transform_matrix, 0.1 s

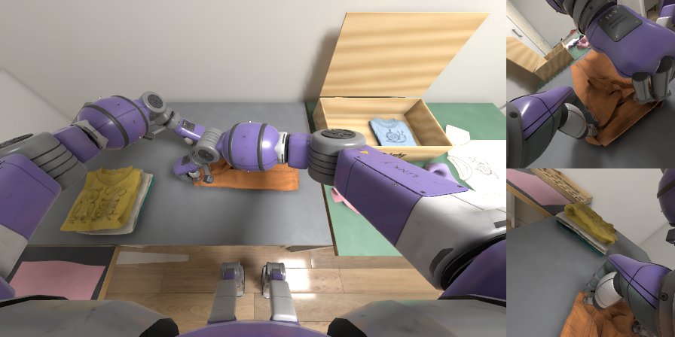R 375 212 18, 0 0 -100, 5 100 0, 0, tips 15 39 125, 22 52 126, 4 50 126, -13 47 122. L 504 204 18, 0 0 -100, 5 100 0, 0, tips 14 -39 125, 22 -50 126, 5 -50 125, -12 -47 122. Base. Head 0 62. Camera 125 0 571, 47 0 -88, 0 -100 0
right matrix: -0.999 0.052 0.004 0.375 0.052 0.999 -0.001 0.212 -0.004 0.000 -1.000 0.018; gripper: 0.000; thumb: 0.015 0.039 0.125; index: 0.022 0.052 0.126; middle: 0.004 0.050 0.126; ring: -0.013 0.047 0.122
left matrix: -0.999 0.054 0.002 0.504 0.054 0.999 -0.002 0.204 -0.002 -0.002 -1.000 0.018; gripper: 0.000; thumb: 0.014 -0.039 0.125; index: 0.022 -0.050 0.126; middle: 0.005 -0.050 0.125; ring: -0.012 -0.047 0.122
base: 0.000 0.000 0.000
head: -0.001 1.083

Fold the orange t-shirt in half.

right matrix: -0.999 0.053 0.003 0.375 0.053 0.999 -0.003 0.211 -0.003 -0.003 -1.000 0.018; thumb: 0.020 0.072 0.108; index: 0.019 0.032 0.116; middle: 0.005 0.038 0.120; ring: -0.013 0.048 0.122
left matrix: -0.998 0.055 -0.003 0.503 0.055 0.998 -0.003 0.204 0.002 -0.003 -1.000 0.018; thumb: 0.020 -0.075 0.108; index: 0.018 -0.029 0.116; middle: 0.005 -0.041 0.120
